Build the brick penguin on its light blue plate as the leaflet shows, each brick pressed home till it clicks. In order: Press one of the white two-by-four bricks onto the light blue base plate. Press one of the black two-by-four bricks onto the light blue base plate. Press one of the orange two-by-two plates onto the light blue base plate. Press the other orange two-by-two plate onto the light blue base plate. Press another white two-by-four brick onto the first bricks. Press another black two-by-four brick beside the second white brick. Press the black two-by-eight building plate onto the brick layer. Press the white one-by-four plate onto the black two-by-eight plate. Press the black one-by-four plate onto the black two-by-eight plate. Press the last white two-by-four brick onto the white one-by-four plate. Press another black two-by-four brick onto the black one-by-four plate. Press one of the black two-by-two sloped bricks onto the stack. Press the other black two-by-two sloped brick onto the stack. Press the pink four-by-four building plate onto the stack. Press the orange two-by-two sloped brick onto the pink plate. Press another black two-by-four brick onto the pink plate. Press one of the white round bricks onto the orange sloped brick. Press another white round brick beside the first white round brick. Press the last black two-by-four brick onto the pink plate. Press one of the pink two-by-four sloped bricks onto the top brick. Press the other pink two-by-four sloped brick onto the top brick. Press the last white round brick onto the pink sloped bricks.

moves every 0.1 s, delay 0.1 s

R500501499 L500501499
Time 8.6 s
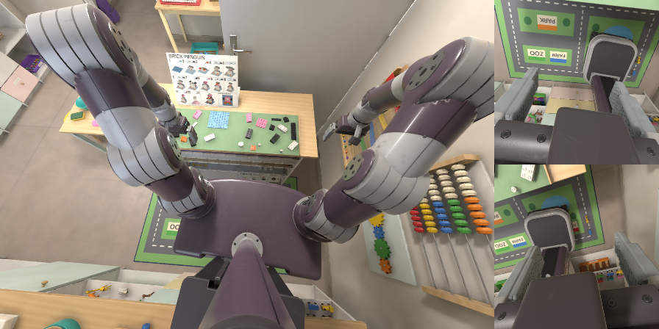C569 R595648333501600500599499483094e573539293 L431653338500600500599500484094e445536305

R500503499 L500504499
R500510499e500508499 L500510499e500508499
R500517499e499516498 L500517499e501516498
R500519499e499519498 L500519499e501519496
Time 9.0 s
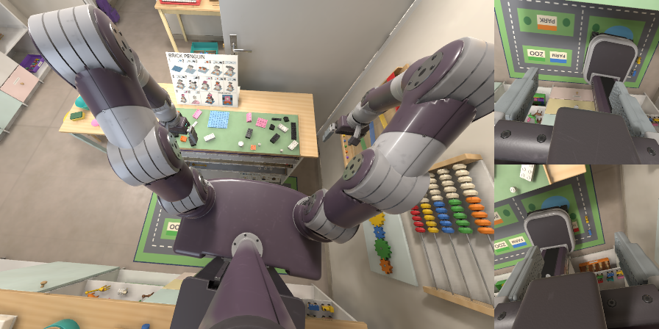C569 R595649333500600500599500483094e573538293 L431653338500600500599500484094e444535305

R500515499e499514498 L500515499e501514497
hold
hold
hold
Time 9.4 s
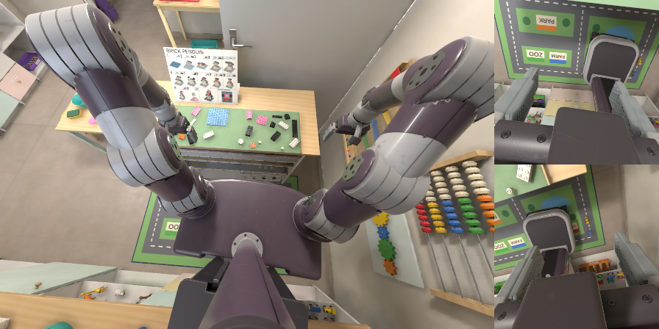C569 R595648333501600500599499483094e572539293 L431653338500600500599500484094e445536305

hold
hold
B501503500
B504509501
B508519503
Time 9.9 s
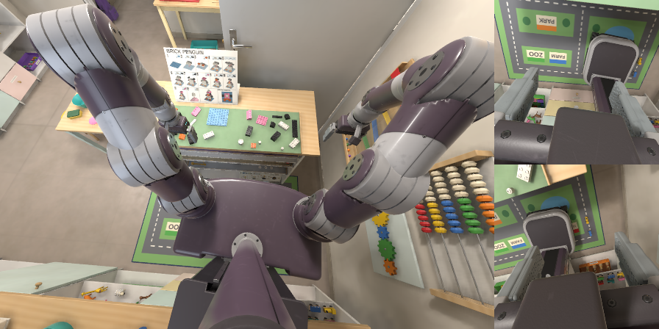C569 R595648333500600500599500483094e571539294 L431653338500600500599500484094e443536306

B511529504
B515538505
B518546506
B521553508
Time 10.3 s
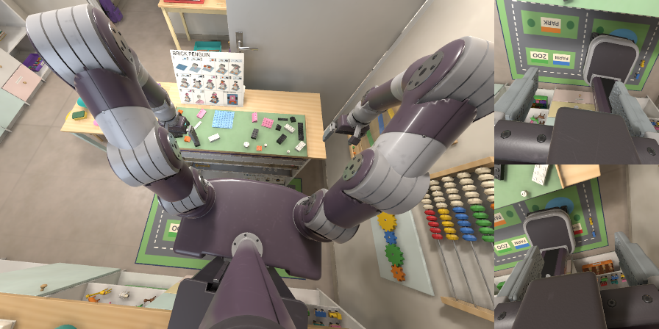C569 R595648334500600500599500483094e569539295 L431653338500600500599500484094e441536307

B523559508
B524562508
B525565509
B526566510
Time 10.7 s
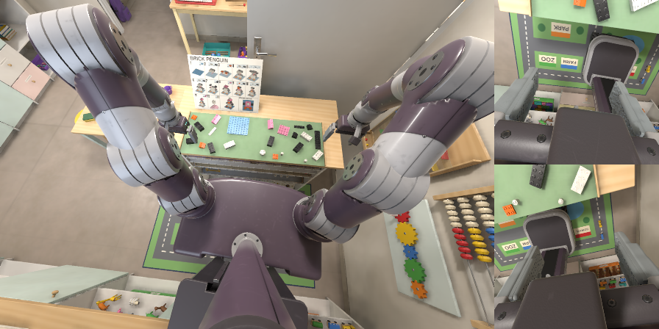C569 R595648333500600500599500483094e569539295 L431653338500600500599500484094e441536307

B526566509
B524564508
B523561508
B522555508
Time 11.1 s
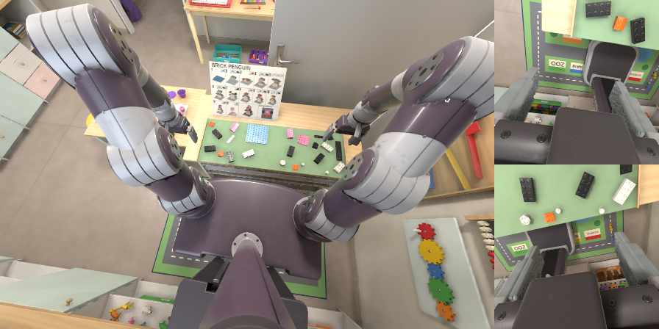C569 R595648333501600500599499483094e570539294 L432653338500600500599500484094e442536306

B519549507
B516542506
B513533505
B510524503
